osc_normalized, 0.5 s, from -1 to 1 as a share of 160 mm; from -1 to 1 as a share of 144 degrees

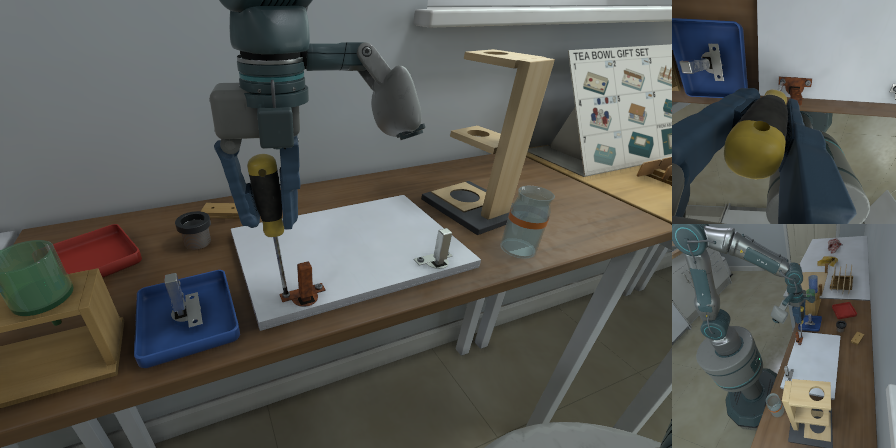R 447 73 152, 0 1 -100, -37 -93 -1, 27. Base. Camera 88 210 378, 73 -43 -53, -50 -86 1

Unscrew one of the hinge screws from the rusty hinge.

[0.008, -0.005, 0.000, 0.000, 0.000, 0.094, 0.59, 0.000, 0.000, 0.000]
